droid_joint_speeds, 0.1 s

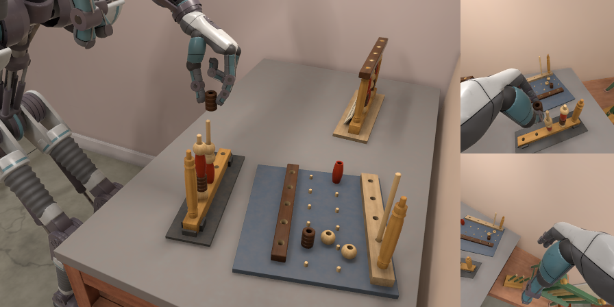R joints 129 64 -50 106 -98 107 -144, 644 -392 512, 0 0 -100, 100 0 0, 119, tips 21 -14 152, 30 130 154, 6 130 155. L joints 141 40 -99 132 62 -75 118, 623 -22 250, 8 -37 -93, -97 -23 1, 8, tips 22 -39 153, 23 -80 155, 8 -55 79. Torso joints 381. Base. Camera 1012 -674 627, -38 73 -57, 89 46 0

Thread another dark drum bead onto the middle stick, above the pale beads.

[0.00, 0.00, 0.00, -0.01, 0.00, 0.00, -0.01, 0.00, 0.000, 0.000, 0.000, 0.000, 0.000, 0.000, 0.000, 0.000, 0.000, -0.02, -0.05, 0.00, -0.03, -0.02, -0.01, 0.02, 1.00, 0.000, 0.000, 0.000, 0.000, 0.000, 0.000, 0.000, 0.000, 0.000, 0.000, 0.000, 0.000, 0.00]
